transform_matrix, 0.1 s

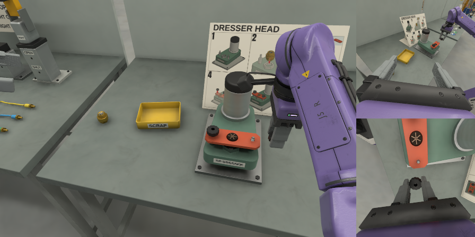R 455 -506 1001, 0 0 -100, 100 -3 0, 31. L 427 70 1172, 48 -79 -38, -87 -50 -5, 94. Base. Camera 71 -366 1391, 73 16 -67, 16 -98 -7
right matrix: 0.032 0.999 0.002 0.455 0.999 -0.032 0.004 -0.506 0.004 0.002 -1.000 1.001; gripper: 0.031
left matrix: 0.150 -0.866 0.477 0.427 -0.355 -0.498 -0.791 0.070 0.923 -0.051 -0.383 1.172; gripper: 0.094
base: 0.000 0.000 0.000

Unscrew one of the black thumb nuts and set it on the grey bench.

right matrix: 0.505 0.863 0.004 0.447 0.863 -0.505 0.002 -0.530 0.004 0.002 -1.000 0.956; gripper: 0.025
left matrix: 0.151 -0.866 0.477 0.427 -0.356 -0.498 -0.791 0.070 0.922 -0.050 -0.383 1.171
